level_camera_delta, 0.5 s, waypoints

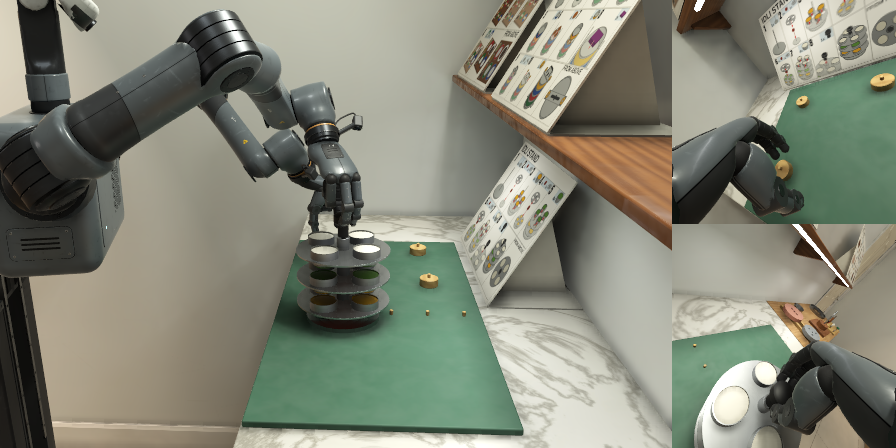R 14 345 1126, 1 100 -1, 36 -1 -93, 28, tips 15 24 123, 26 69 124, 6 69 124, -14 42 57. L -18 460 1419, 0 100 0, -77 0 -63, 56, tips 17 -10 124, 27 -82 125, 6 -83 124, -13 -41 66. Base. Camera 561, 0 31 95, 100 0 0

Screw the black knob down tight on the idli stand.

R502500500501525501486t503516496i499493498m500494498r500500500 L501500500499500501501t500501500i500500500m500500500r500500500 B500500500
